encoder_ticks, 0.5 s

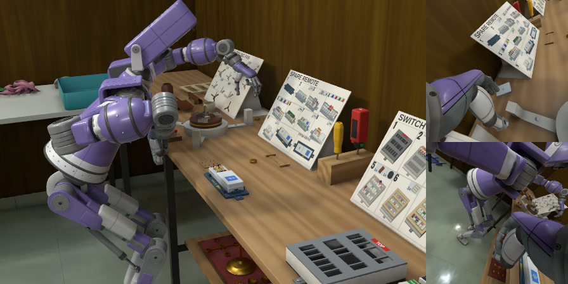R joints 129 125 -76 116 134 -113 -96, 172 -435 138, 1 0 -100, -17 99 0, 0, tips 18 41 106, 19 52 108, 6 43 74, -10 40 66. L joints 135 72 -88 96 99 -64 -7, 561 323 143, 0 -1 -100, -86 51 -1, 66, tips 15 -7 124, 23 -87 126, 6 -87 125, -10 -41 66. Torso joints 288. Base. Camera 207 -1832 696, 9 94 -34, 99 -10 -3
3511,3470,1178,3363,3571,761,961,0,18,41,106,19,52,108,6,43,74,-10,40,66,3585,2870,1052,3140,3176,1314,1972,66,15,-7,124,23,-87,126,6,-87,125,-10,-41,66,288,0,0,2048

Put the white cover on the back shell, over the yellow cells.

3492,3475,1185,3355,3572,757,948,0,19,44,102,20,48,104,6,44,68,-10,40,60,3538,2701,1069,2916,3212,1332,1841,66,15,-6,124,24,-88,126,6,-87,125,-10,-41,66,288,0,0,2048
